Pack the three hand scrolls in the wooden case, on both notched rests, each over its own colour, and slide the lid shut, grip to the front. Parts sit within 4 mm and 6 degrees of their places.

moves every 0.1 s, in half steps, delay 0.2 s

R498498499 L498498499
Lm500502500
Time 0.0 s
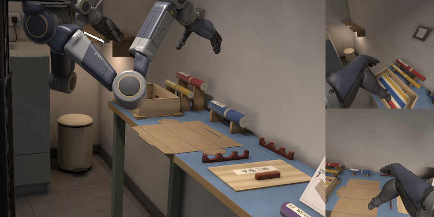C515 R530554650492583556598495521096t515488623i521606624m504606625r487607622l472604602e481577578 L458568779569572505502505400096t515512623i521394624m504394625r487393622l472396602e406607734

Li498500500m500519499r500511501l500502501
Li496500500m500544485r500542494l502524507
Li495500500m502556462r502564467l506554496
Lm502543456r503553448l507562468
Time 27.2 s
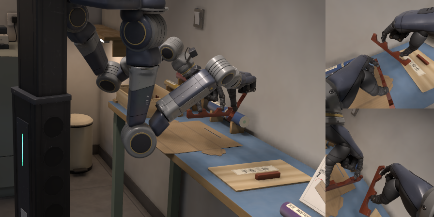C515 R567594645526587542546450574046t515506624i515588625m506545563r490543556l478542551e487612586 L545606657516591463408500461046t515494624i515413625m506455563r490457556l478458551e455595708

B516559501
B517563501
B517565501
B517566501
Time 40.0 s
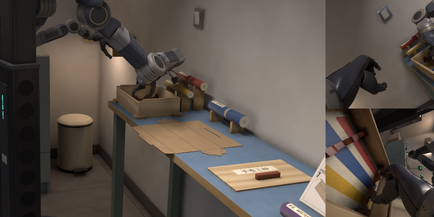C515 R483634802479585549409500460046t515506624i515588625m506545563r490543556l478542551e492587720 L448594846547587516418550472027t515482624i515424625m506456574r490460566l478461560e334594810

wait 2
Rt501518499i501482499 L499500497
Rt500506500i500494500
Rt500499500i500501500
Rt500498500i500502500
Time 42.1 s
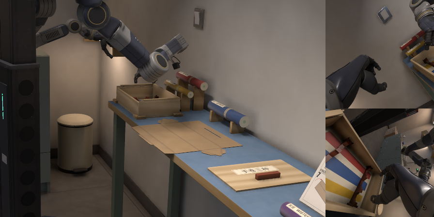C515 R486616799483586549404497472044t515506624i515586625m506544574r490541566l479539559e495586716 L450594844547587516418550472027t515482624i515424625m506456574r490460566l478461560e335594810

R530486469493534506500t500502500i500497500m500499500r500499500l501500500 L584476437499498502500
R530488469493534506500i500502500m500500501l500500501 L584486437499496502500e602514537
R527490470494534509500t500497500m500500501r500500501l500500501 L582492436e597504533
R527490470494536509500 L582494436501498498500e596496530
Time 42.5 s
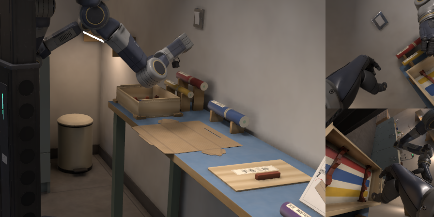C515 R493613793491587548400492497035t515512624i515579625m506543573r490540565l479539559e494589708 L466589832546587516418549470027t515482624i515424625m506456574r490460566l478461560e354601816

R528490468495536507500 L585498435500498500500e598488529
R531490467497536507500 L585500435500498500500e601482523
R530492469496534509500 L579504437e592482512
R526496472496532509500 L577512438500498500500e585482502
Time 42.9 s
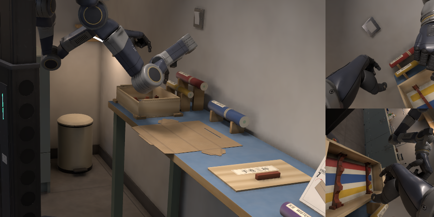C515 R500611786499589546404486525040t515509625i515584625m506543574r490540566l478539560e490593700 L485588818545588517418548468027t515482624i515424625m506456574r490460566l478461560e375600823

R526496472497532507500 L576526440e578484493
R527496470499532508500 L575540442500498500500e570488483
R527496470499532508500 L567554445e557494476
R527498470499532508500 L557560454501498498500e543498474
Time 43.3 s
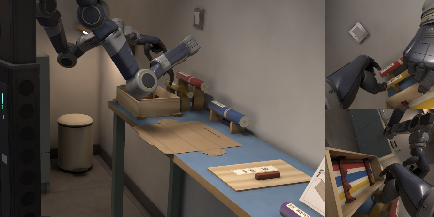C515 R507610779504590544415480549040t515509625i515584625m506543574r490540566l478539560e485597693 L502593805544588518418547467027t515482624i515424625m506456574r490460566l478461560e395596823

R529498471501534509500 L544556472
R529498471501534509500e478510480 L529544486500500500500
R527498470501534509500 L517530496
R529500471501534509500 L508518501
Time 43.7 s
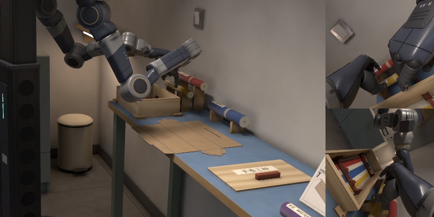C515 R514610772509590542432474569040t515509625i515584625m506543574r490540566l478539560e479601689 L515605797543588519419547465027t515482624i515424625m506456574r490460566l478461560e405595818

R527498470501534509500 L501508503
R529498471501534507500 L497502501
R529498471503532508500 L497500501
R530500469505534509500
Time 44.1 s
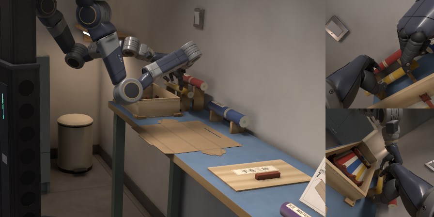C515 R521610765513591540455470584040t515509625i515584625m506543574r490540566l478539560e473603686 L517609797543588519419547465027t515482624i515424625m506456574r490460566l478461560e406595817

R530500469504534506500
R530498469504534506500
R528498468506534507500
R530498469506534507500
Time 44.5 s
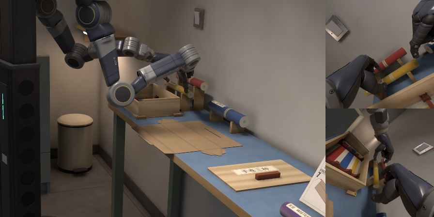C515 R528610758518590539480465591040t515509625i515584625m506543574r490540566l478539560e467606686 L517609797543588519419547465027t515482624i515424625m506456574r490460566l478461560e406595817

R529500471507534505500
R530500469507534505500
R527498470507532505500
R527500470507532505500
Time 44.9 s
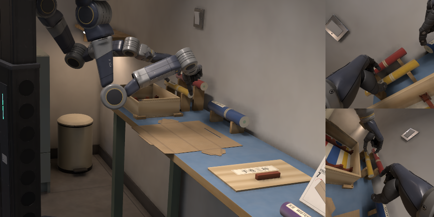C515 R535610751524589538506459591040t515509625i515584625m506543574r490540566l478539560e461609687 L517609797543588519419547465027t515482624i515424625m506456574r490460566l478461560e406595817

R526502472507532503500
R526502472507532503500
R529502471507534503500
R530504469508536501500
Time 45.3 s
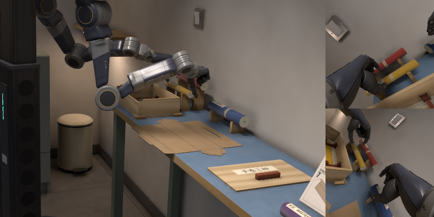C515 R542611744530588537529455584040t515509625i515584625m506543574r490540566l478539560e455610688 L517609797543588519419547465027t515482624i515424625m506456574r490460566l478461560e406595817

R531506467511536500500
R531508467511536500500
R530510469509536499500
R529510471509534499500
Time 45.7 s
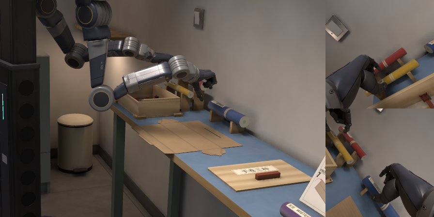C515 R550612737538586534552450569040t515509625i515584625m506543574r490540566l478539560e450611691 L517609797543588519419547465027t515482624i515424625m506456574r490460566l478461560e406595817

R529510471509534499500
R529508471508534497500
R524508473508530497500
R520508478507526499500
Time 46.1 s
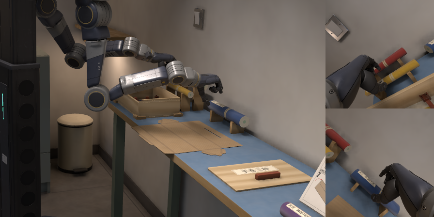C515 R557615730547584529568445549040t515509625i515584625m506543574r490540566l478539560e446612694 L517609797543588519419547465027t515482624i515424625m506456574r490460566l478461560e406595817

R515506484504520500500
R508502490503512499500
R502500494
R499500497500502500500
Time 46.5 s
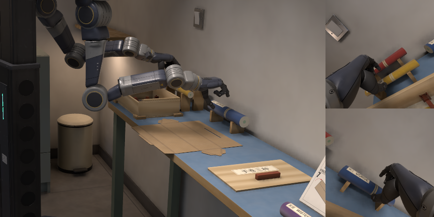C515 R562616725552582524574443534040t515509625i515584625m506543574r490540566l478539560e444612695 L517609797543588519419547465027t515482624i515424625m506456574r490460566l478461560e406595817

R498500499500502500500
R497498501
hold
hold
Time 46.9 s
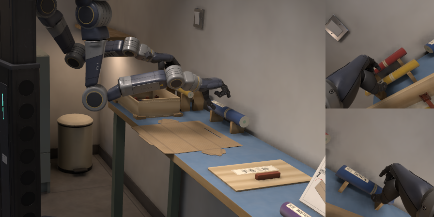C515 R563617725553582523575443533040t515509625i515584625m506543574r490540566l478539560e443612695 L517609797543588519419547465027t515482624i515424625m506456574r490460566l478461560e406595817

hold
R498498499
L497500501
R497498501 L497500503
hold
L496498500
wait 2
